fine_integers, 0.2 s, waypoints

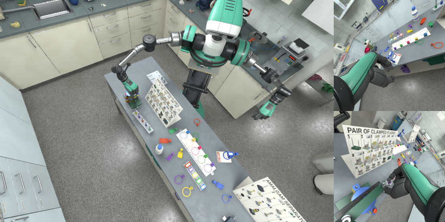R 494 -487 211, 0 1 -100, 25 97 1, 8, tips 15 30 124, 16 63 125, 6 44 74, -10 40 66, -21 39 59. L 468 401 321, 0 0 -100, -92 39 0, 18, tips 15 -31 124, 23 -64 125, 6 -63 125, -10 -40 66, -22 -39 59. Base. Camera 1100 -163 1214, -46 -3 -88, -27 96 10
49378,-48714,21119,3924,31164,103,781,1487,3046,12382,1560,6272,12515,619,4383,7435,-956,4019,6568,-2141,3932,5949,46753,40123,32142,-17370,26159,16,1787,1507,-3064,12413,2330,-6368,12548,636,-6334,12517,-972,-4021,6610,-2154,-3891,5930,0,0,0

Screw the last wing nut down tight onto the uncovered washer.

49327,-48729,20035,4315,31122,99,684,1499,3032,12384,1538,6200,12513,635,4331,7394,-961,3971,6542,-2124,3942,5952,46795,40113,32151,-17371,26158,16,1791,1510,-2904,12414,2460,-6441,12550,636,-6327,12520,-975,-3932,6566,-2106,-3922,5937,-4,-28,-8
